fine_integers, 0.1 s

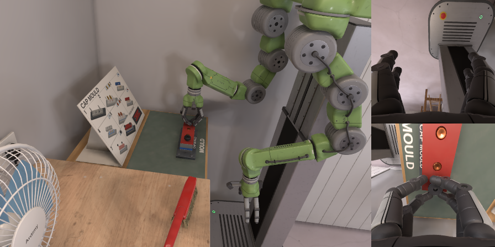R 354 -127 886, -1 0 -100, 100 3 -1, 3, tips 19 -17 146, 18 2 142, -18 17 146, -18 -8 144. L 98 190 695, -17 0 -99, 0 -100 0, 126, tips 18 74 147, 18 -74 147, -18 -74 147, -18 74 147. Base. Camera 438 908 1520, -5 -85 -53, -100 0 10
35417,-12722,88619,-21849,-22486,71,275,1851,-1699,14558,1842,176,14179,-1842,1657,14632,-1842,-792,14423,9771,18992,69528,-31281,12,2698,12610,1842,7400,14657,1842,-7407,14654,-1842,-7407,14654,-1842,7407,14654,0,0,0

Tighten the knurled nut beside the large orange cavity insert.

37046,-13328,91259,-21990,-22382,38,6979,1851,-4200,14626,1842,4635,14602,-1842,3961,14636,-1842,-3944,14641,9760,18999,69534,-31286,14,2699,12610,1842,7401,14657,1842,-7408,14653,-1842,-7408,14653,-1842,7408,14653,6,-6,1
